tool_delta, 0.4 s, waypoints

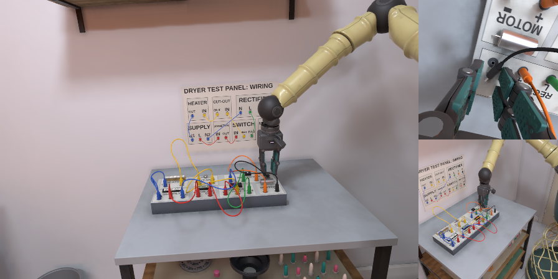R 196 417 925, 0 100 10, -100 0 -2, 25. Camera 499, -2 30 95, 100 6 0

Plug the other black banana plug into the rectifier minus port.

R501500496499499500495
